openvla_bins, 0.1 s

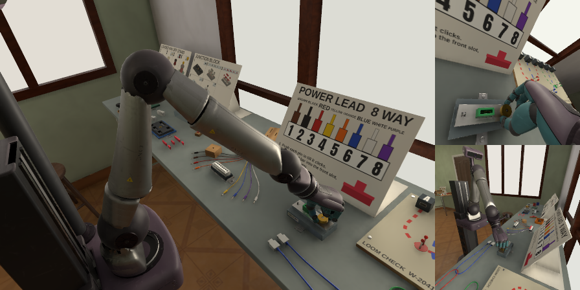R 287 198 753, 12 83 54, 99 -14 0, 12, tips 12 29 124, 16 67 126, 7 45 63, -10 43 56, -22 42 50. Base. Camera 650, -12 -84 -53

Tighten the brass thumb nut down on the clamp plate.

128 128 128 131 146 139 0 127 128 128 128 128 128 128 128 128 128 128 128 128 128 128 128 128 128
